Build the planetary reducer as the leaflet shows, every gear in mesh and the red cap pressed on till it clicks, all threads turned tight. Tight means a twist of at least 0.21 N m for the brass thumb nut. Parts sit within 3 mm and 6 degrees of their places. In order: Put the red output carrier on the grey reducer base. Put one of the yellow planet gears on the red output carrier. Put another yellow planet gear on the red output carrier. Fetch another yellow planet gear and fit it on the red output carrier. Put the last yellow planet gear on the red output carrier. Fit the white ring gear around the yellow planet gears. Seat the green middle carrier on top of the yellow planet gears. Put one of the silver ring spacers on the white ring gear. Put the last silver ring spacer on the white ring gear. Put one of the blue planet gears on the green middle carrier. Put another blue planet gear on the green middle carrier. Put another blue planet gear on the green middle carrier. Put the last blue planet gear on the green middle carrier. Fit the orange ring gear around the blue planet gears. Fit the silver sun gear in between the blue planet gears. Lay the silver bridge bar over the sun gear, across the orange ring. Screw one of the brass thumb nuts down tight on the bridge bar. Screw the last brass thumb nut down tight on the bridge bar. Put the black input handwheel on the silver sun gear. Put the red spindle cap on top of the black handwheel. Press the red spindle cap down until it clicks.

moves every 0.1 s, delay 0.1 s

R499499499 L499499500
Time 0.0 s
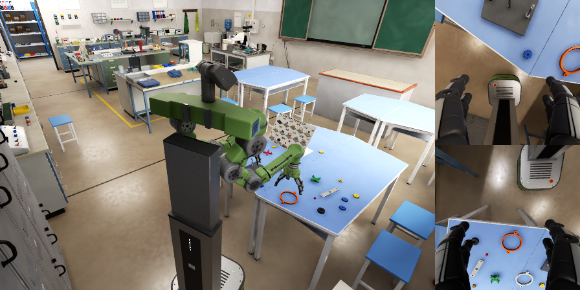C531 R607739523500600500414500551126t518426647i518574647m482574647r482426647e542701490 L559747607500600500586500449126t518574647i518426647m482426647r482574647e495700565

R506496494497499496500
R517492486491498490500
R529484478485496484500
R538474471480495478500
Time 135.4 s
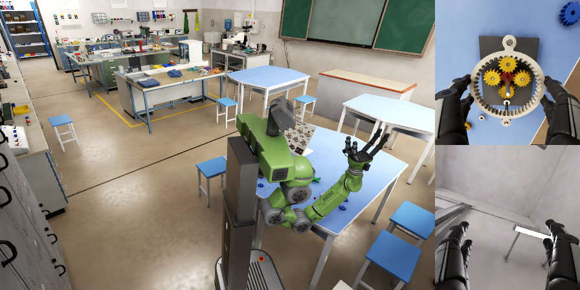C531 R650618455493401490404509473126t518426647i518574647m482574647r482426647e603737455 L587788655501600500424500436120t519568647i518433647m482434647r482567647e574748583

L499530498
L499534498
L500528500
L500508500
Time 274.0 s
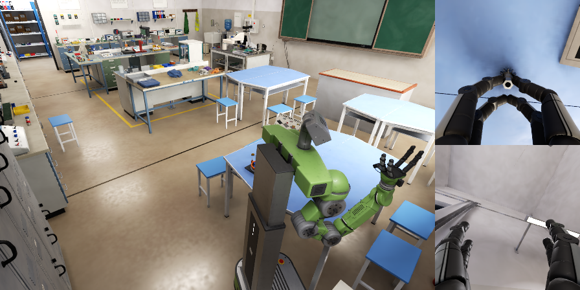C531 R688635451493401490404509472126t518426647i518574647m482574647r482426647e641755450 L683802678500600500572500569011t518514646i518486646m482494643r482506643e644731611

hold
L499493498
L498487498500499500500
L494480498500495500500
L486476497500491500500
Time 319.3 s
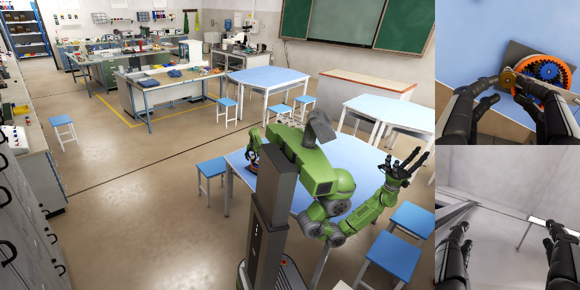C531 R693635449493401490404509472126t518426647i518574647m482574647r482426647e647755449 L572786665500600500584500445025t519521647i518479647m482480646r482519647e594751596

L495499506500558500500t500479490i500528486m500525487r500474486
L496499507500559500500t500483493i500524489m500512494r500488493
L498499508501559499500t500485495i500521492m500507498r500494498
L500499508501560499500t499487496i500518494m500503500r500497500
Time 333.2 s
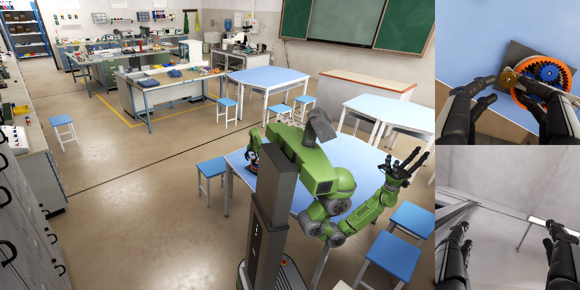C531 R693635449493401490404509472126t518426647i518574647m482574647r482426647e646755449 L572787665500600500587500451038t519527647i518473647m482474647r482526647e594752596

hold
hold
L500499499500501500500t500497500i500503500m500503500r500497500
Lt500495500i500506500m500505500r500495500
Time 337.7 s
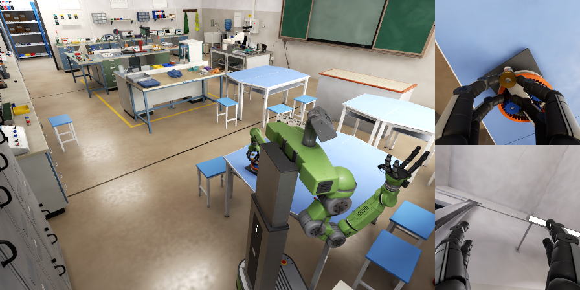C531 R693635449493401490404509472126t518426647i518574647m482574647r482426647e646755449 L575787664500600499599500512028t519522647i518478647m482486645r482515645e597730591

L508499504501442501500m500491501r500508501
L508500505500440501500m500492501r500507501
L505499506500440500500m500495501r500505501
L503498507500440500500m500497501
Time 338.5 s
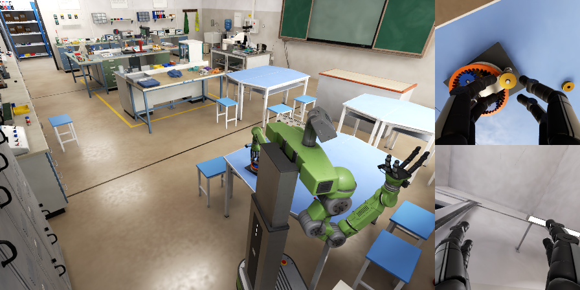C531 R693635449493401490404509472126t518426647i518574647m482574647r482426647e647755449 L579787670500600499481501598037t519527647i518474647m482474647r482526646e597737596

L494499506501439500500
L492499505501440500500
L491499503500440500500
L490499501500440500500
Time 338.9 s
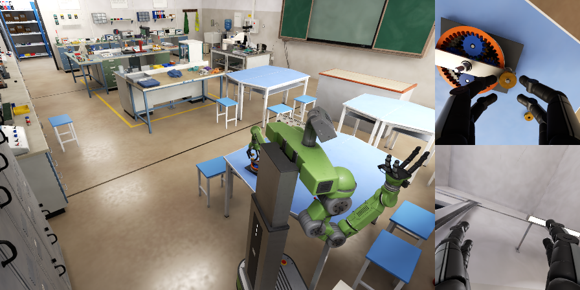C531 R693635449493401490404509472126t518426647i518574647m482574647r482426647e647755449 L577787673500600500412500548037t519527647i518474647m482474646r482526646e596739600

L490499499500440500500
L491499497500440500500
L492499495500440500500
L493499493500440501500
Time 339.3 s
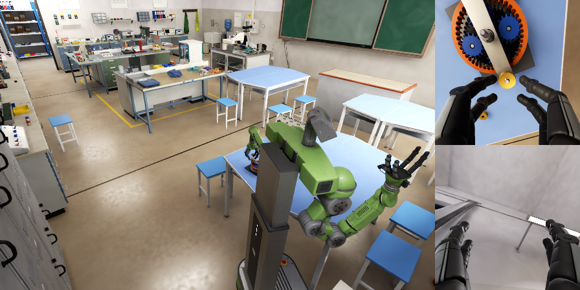C531 R693635449493401490404509472126t518426647i518574647m482574647r482426647e647755449 L573787673500600500407500463037t519527647i518474647m482474646r482526646e594742601

L494500492500440501500
L495500491500440500500
L497499490500440500500
L499499490500440500500
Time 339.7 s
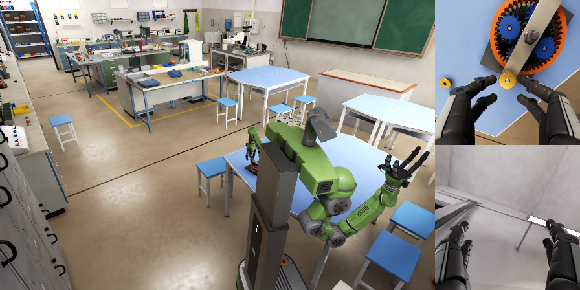C531 R693635449493401490404509472126t518426647i518574647m482574647r482426647e647755449 L570787670500600500469500405037t519527647i518474647m482474646r482526646e593746599

L501499490500440500500
L503499490500440500500
L505499492500440500500
L506499493500445500500
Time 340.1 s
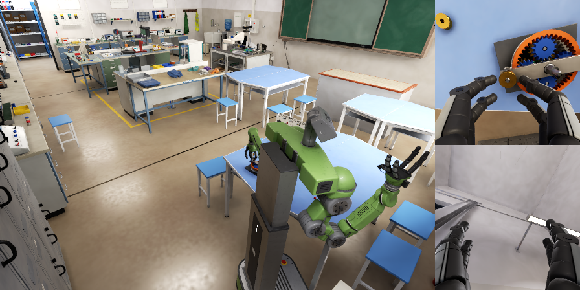C531 R693635449493401490404509472126t518426647i518574647m482574647r482426647e647755449 L571787666500600500553500415037t519527647i518474647m482474646r482526646e593750597

L504499496499465500500
L502500498
L500500499500498500500
hold
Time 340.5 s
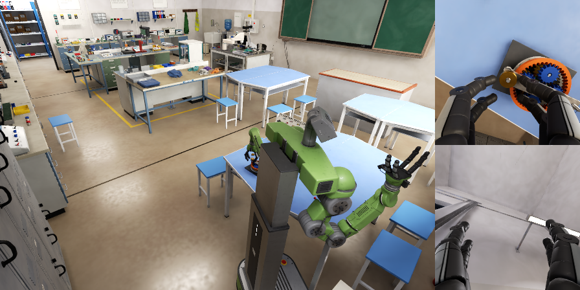C531 R693635449493401490404509472126t518426647i518574647m482574647r482426647e647755449 L573787665500600499589500454037t519527647i518474647m482474646r482526646e594752596

L500499499
Lt499497500i500504500m500502500r500498500
Lt499495500i500505500m500505500r500496500
L499499499500500499500t500495500
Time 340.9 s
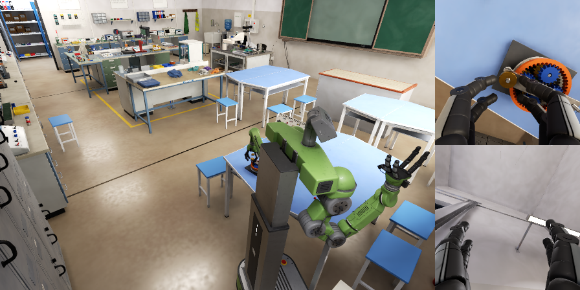C531 R693635449493401490404509472126t518426647i518574647m482574647r482426647e647755449 L573787665500600500589500454034t519525647i518475647m482475646r482525646e594752596

Lt500493498i500510497m500509498r500491498
Lt500499500i500501500m500501500r500499500
Lr500500501
hold
Lm500502501r500499501
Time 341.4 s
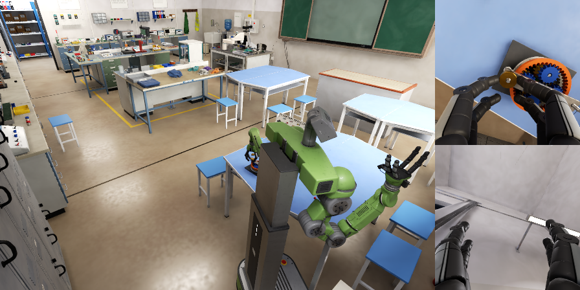C531 R693635449493401490404509472126t518426647i518574647m482574647r482426647e647755449 L572787665501600500589499454027t518522647i518479647m482480646r482521646e594752596

Lm500504500r500495500
L500499499m500505500
Lm500505500r500494500
Lm500505500r500495500
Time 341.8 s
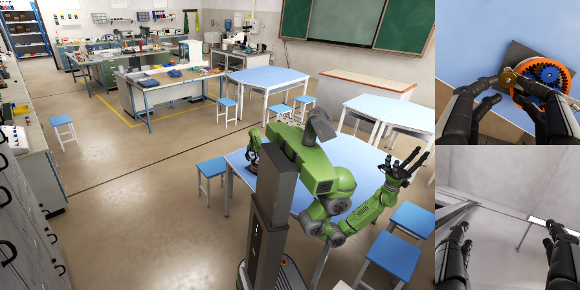C531 R693635449493401490404509472126t518426647i518574647m482574647r482426647e647755449 L573787665501600500589499454028t518522647i518479647m482483647r482517647e594752596

Lm500505500r500495500
Lm500505500r500494500
Lm500505500r500495500
Lm500505500r500494500
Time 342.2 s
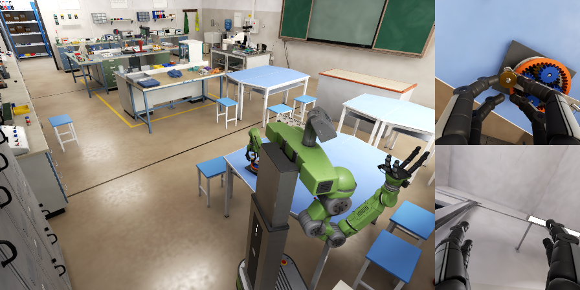C531 R693635449493401490404509472126t518426647i518574647m482574647r482426647e647755449 L573787665501600500589499454028t518522647i518479647m482489647r482511647e594752596

Lm500505500r500494500
Li500502499m500501499r500499499
Lt500487495i500518493m500516491r500484491
Lt500476489i500534483m500530480r500470479
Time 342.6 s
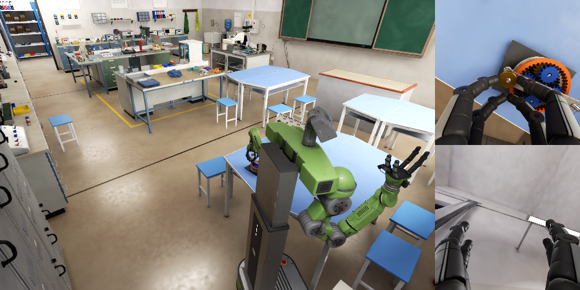C531 R693635449493401490404509472126t518426647i518574647m482574647r482426647e647755449 L573787665501600500589499454027t518522647i518479647m482492646r482506647e594752596

Lt500469484i500542474m500538471r500462470
Li500541476r500463472
Lt500471485m500536473
hold
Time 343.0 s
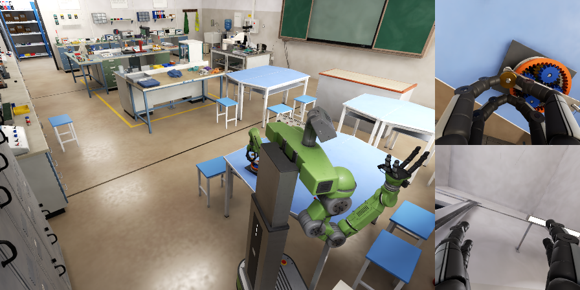C531 R693635450493401490404509472126t518426647i518574647m482574647r482426647e647755449 L573787665500600499589499454021t518519645i518482646m482495644r482504645e594752596

hold
hold
hold
L500497499
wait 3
L496497501501524500500
L494497504501547500500
L494497506501558500500
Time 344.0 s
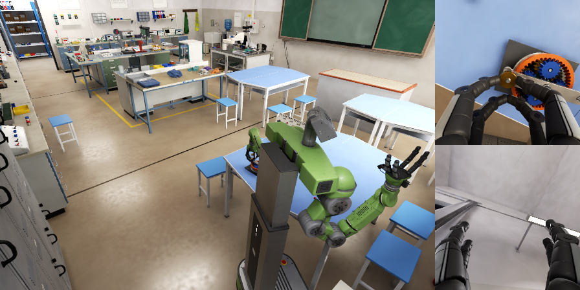C531 R693635450493401490404509472126t518426647i518574647m482574647r482426647e647755449 L572787665500600499576500435021t518519645i518482646m482495644r482504645e594751596

L495497507501558499500
L497497507501558499500
L499497507501559500500
L501497507501559500500
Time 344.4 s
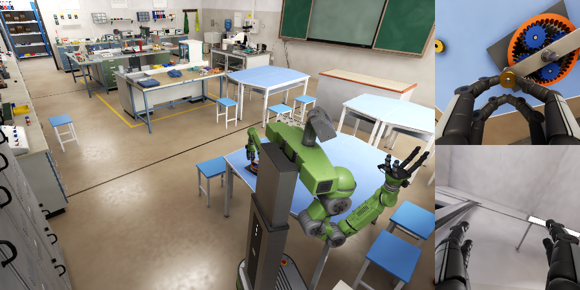C531 R693635450493401490404509472126t518426647i518574647m482574647r482426647e647755449 L570787669500600500502500400021t518519645i518481646m482495644r482504645e593748598

L503497507501559500500
L505497506500558500500
L506497505500558500500
L507497503500559499500
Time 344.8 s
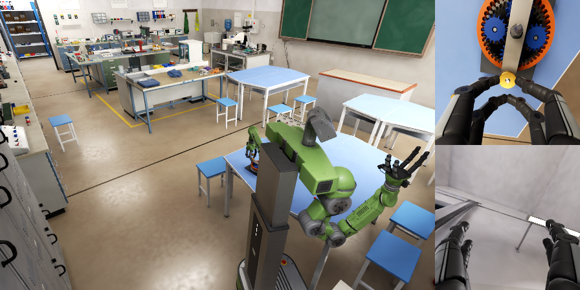C531 R693635450493401490404509472126t518426647i518574647m482574647r482426647e647755449 L572787672500600500426499433021t518519645i518481646m482495644r482504645e593744600

L508497501501559499500
L508497499501558499500
L508497498500558500500
L508497496500559500500
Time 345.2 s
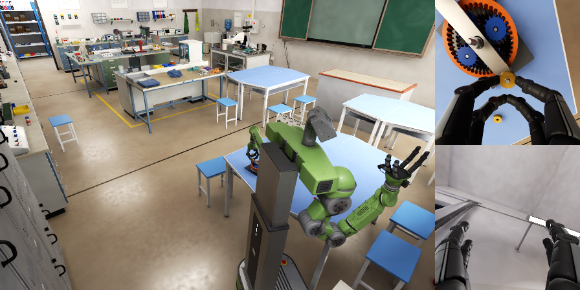C531 R693635450493401490404509472126t518426647i518574647m482574647r482426647e647755449 L575787673501600500401501511021t518518645i518481646m482495644r482504645e595742600

L507497494500559500500
L506497492500559500500
L504497492500555500500
L502497494500535500500
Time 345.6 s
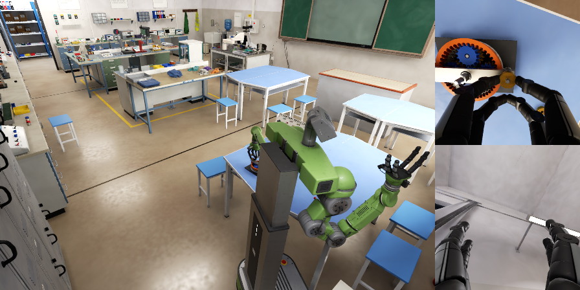C531 R693635450493401490404509472126t518426647i518574647m482574647r482426647e647755449 L579787671500600500443500582021t518519645i518481646m482495644r482504645e597740598

L500497496500513500500
hold
hold
L499497495500520500500
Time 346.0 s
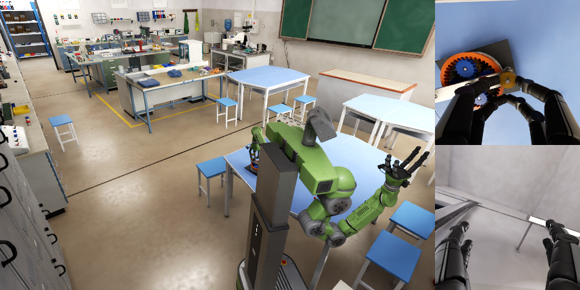C531 R693635450493401490404509472126t518426647i518574647m482574647r482426647e647755449 L579787670501600500462500592021t518519645i518481646m482495644r482504645e597740597

L500497492500540500500
L499497491501549500500
L498497491501547500500
L498497494500530501500
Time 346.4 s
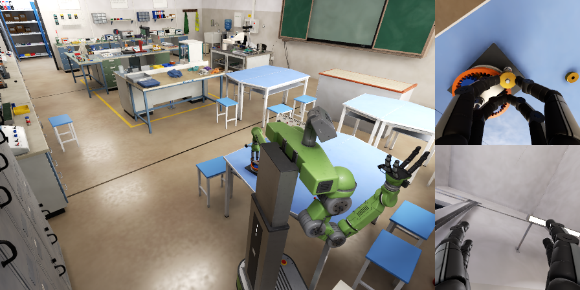C531 R693635450493401490404509472126t518426647i518574647m482574647r482426647e647755449 L579787668501600500515500599021t519519645i518482646m482495644r482504645e597738595

L499497497500512501500
hold
hold
hold
hold
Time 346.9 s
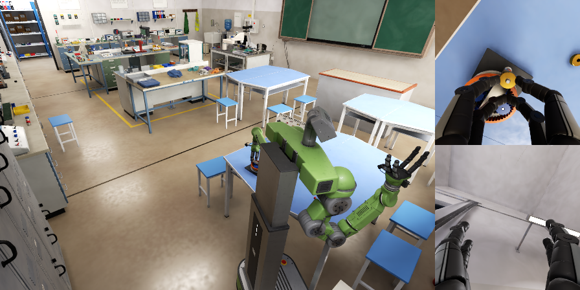C531 R693635450493401490404509472126t518426647i518574647m482574647r482426647e647755449 L579787667500600500533500594021t519519645i518482646m482495644r482504645e598738593

hold
L499496498
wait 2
L498496496500519500500
L496496494501534500500
L497496495501527500500
hold
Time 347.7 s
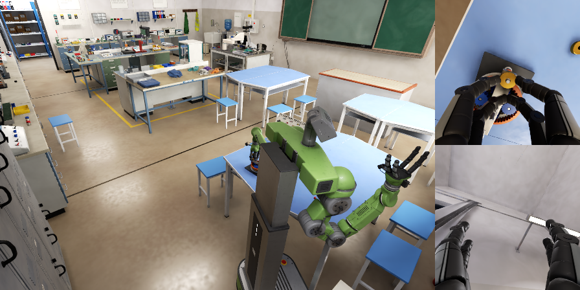C531 R693635450493401490404509472126t518426647i518574647m482574647r482426647e647755449 L578787666501600500554500584021t519519645i518482646m482495644r482504645e598737593

hold
hold
L497497496501519500500
L495497495501535500500
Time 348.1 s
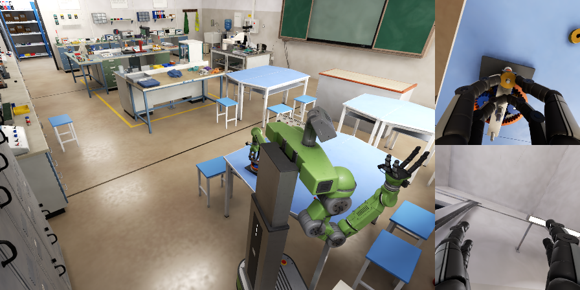C531 R693635450493401490404509472126t518426647i518574647m482574647r482426647e647755449 L578787666501600500561500579021t519519645i518482646m482495644r482504645e598736592

L496497495501527500500
L498497497500511500500t499472486i501540475
hold
hold
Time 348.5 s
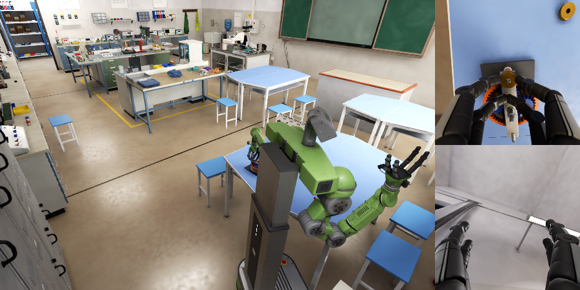C531 R693635450493401490404509472126t518426647i518574647m482574647r482426647e647755449 L577787665501600500584499555021t520519646i518482646m482495644r482504645e597735591

L497497497501519500500
L495497496501535500500
L496497497501527500500
L498497498501511501500i501541475
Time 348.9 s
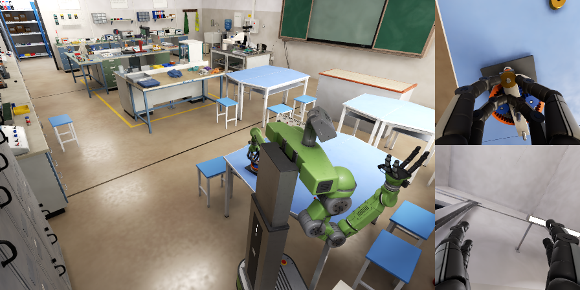C531 R693635450493401490404509472126t518426647i518574647m482574647r482426647e647755449 L576787664501600499594499533021t520519646i518482646m482495644r482504645e597734591

Li501541475
Li502540475
Lt499478490i501532483m500529481r500471481
Lt499492497i501512496m500511495r500489495
Lt500501500i500500501m500499500r500501500
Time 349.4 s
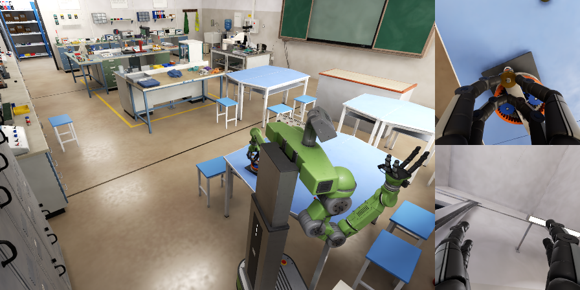C531 R693635450493401490404509472126t518426647i518574647m482574647r482426647e647755449 L576787664500600500597500525022t520519646i518482646m482495644r482504645e597734591

Lt500501500i500499500
Lt500501500i500498500m500499500r500501500
Lt500501499i500498499m500499499r500501499
Lt499505500i500495499m500493500r500507500
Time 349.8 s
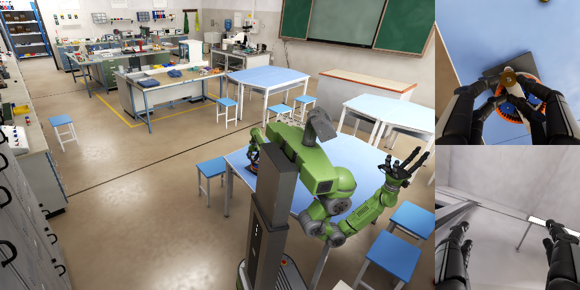C531 R693635449493401490404509472126t518426647i518574647m482574647r482426647e647755449 L576786664500600500597500524027t520522646i518479647m482492645r482507645e597733591

Lt499510500i500491500m500482501r500517501
Lt499508501i500493501m500482502r500519502
Lt499503500i500497500m500487501r500514501
Lt499498500
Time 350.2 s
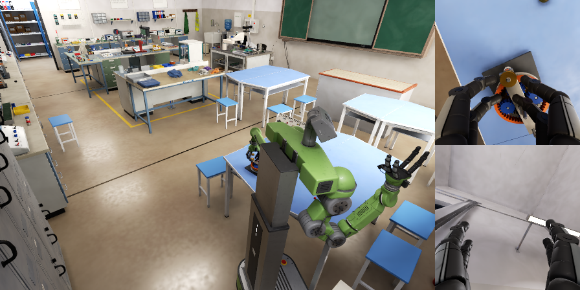C531 R693635449493401490404509472126t518426647i518574647m482574647r482426647e647755449 L576786664500600500597500524042t520531646i518472646m482479646r482520646e597733591

Lt499497500m500497500r500503500
hold
Lr500501500
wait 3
L500500499
L500501499
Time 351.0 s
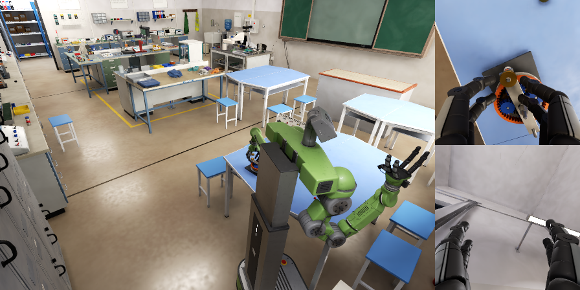C531 R693635449493401490404509472126t518426647i518574647m482574647r482426647e647755449 L576786664500600500597500524040t518528646i518472646m482472646r482528647e597733590

L500501499
hold
hold
L499494499
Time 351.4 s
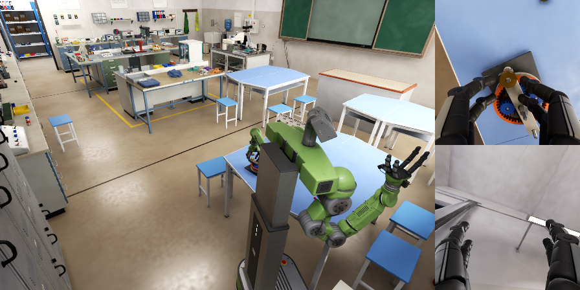C531 R693635449493401490404509472126t518426647i518574647m482574647r482426647e647755449 L576787664500600500597500524040t518528646i518472646m482472646r482528647e597734590

L499488499
L500481499
L500476500
L499473500
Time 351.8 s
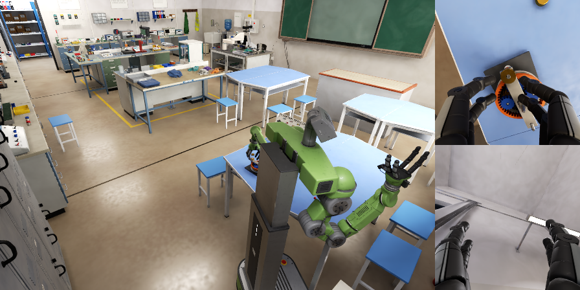C531 R693635449493401490404509472126t518426647i518574647m482574647r482426647e647755449 L576782664500600500597500524040t518528646i518472646m482472646r482528647e597732591

L497471500499499499500
L496474500
L495478501500499500500
L497488500
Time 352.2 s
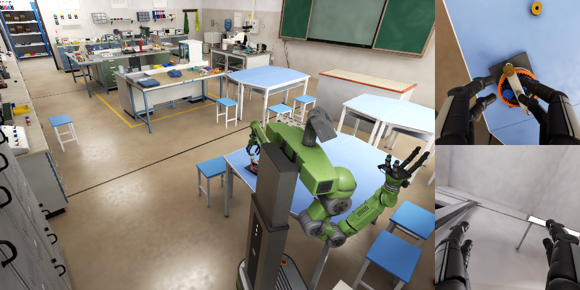C531 R693635449493401490404509472126t518426647i518574647m482574647r482426647e647755449 L575771665501600500597500525040t518528646i518472646m482472646r482528647e596725592

hold
hold
hold
B492502500
L499499499 B478506500
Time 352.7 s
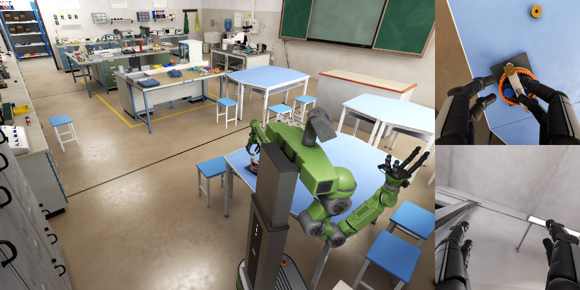C531 R693635449493401490404509472126t518426647i518574647m482574647r482426647e647755449 L574769665500600500597500525040t518528646i518472646m482472646r482528647e596723593

B463510500
B452514500
B445515499
B445515499
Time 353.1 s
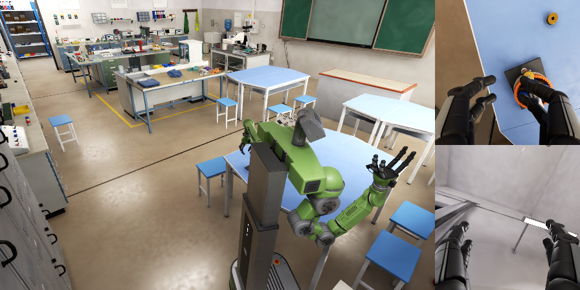C531 R676635450493401490404509472126t518426647i518574647m482574647r482426647e632755450 L557769666500600500597500525040t518528646i518472646m482472646r482528647e581723594

B451514500
B462511500
B476507500
B490504500
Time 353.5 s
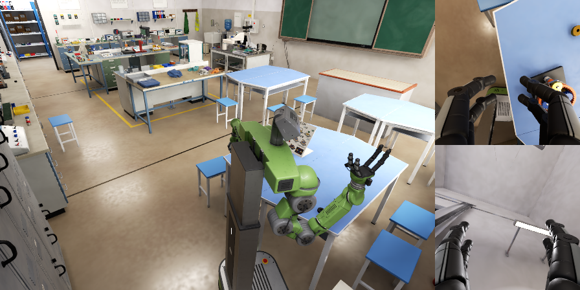C531 R654635452493401490404510472126t518426647i518574647m482574647r482426647e611755451 L536769667501600500597499525040t518528646i518472646m482472646r482528647e560723595

B491508500
B483518500
B471530500
B463537501
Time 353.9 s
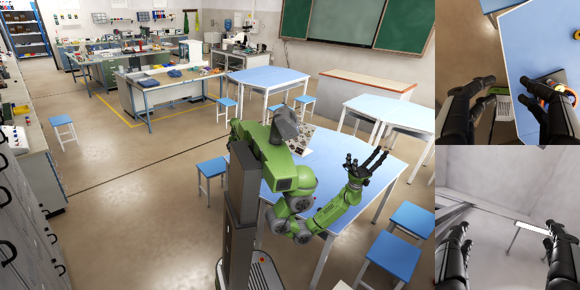C531 R653637454494401490404508472126t518426647i518574647m482574647r482426647e605755454 L533768670499600500597501525040t518528646i518472646m482472646r482528647e554723598

B460540501
B462538501
B469532500
B480521500
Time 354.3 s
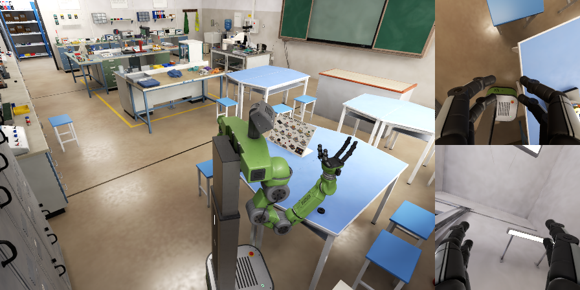C531 R628635470493401490405510472126t518426647i518574647m482574647r482426647e586755466 L509770685501600500597499525040t518528646i518472646m482472646r482528647e535723610

B492509500
hold
hold
hold
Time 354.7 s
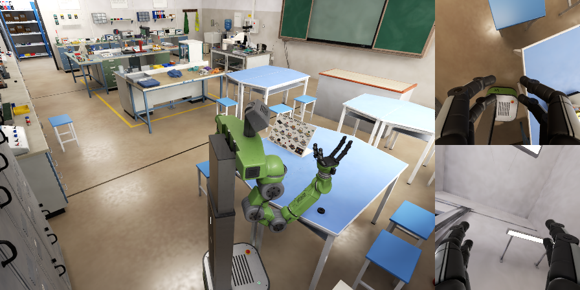C531 R627636471494401490404509472126t518426647i518574647m482574647r482426647e580755471 L507768686500600500597500525040t518528646i518472646m482472646r482528647e529723614

hold
hold
hold
hold
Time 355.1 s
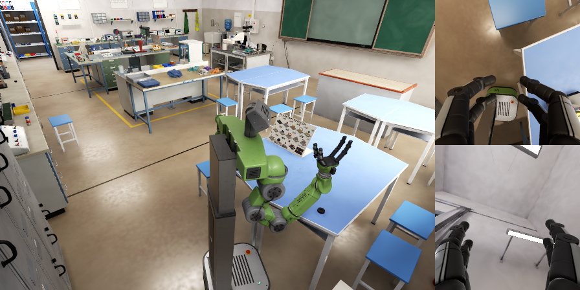C531 R626635472493401490404509472126t518426647i518574647m482574647r482426647e580755471 L507769687500600500597500525040t518528646i518472646m482472646r482528647e529723615

hold
hold
hold
L510503502500501500500
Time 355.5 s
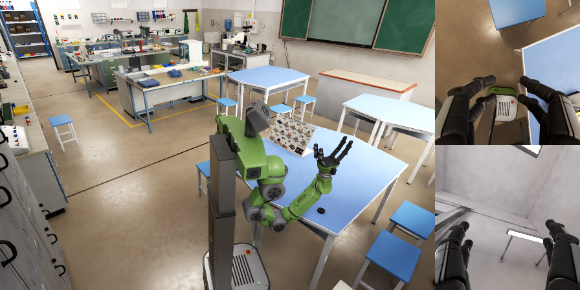C531 R626635471493401490404509472126t518426647i518574647m482574647r482426647e580755471 L507769687500600500597500525040t518528646i518472646m482472646r482528647e529723615

L522507505500503500500
L534510508500505500500
L542512509500507500500
L546514510500508500500
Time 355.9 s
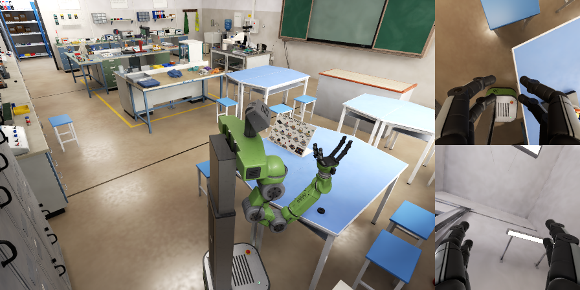C531 R626635471493401490404509472126t518426647i518574647m482574647r482426647e580755471 L517772689500600500598500520040t518528646i518472646m482472646r482528647e532725616

L547514511501509500500
L546514511501510500500
L545514510501511499500
L545513510501511499500
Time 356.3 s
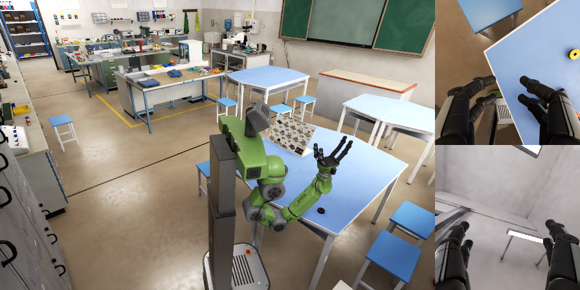C531 R626635471493401490404509472126t518426647i518574647m482574647r482426647e580755471 L537779694499600500600501506040t518528646i518472646m482472646r482528647e540728618

L546513510500511499500
L546513511500511500500
L546513511501510500500
L546513511501510499500
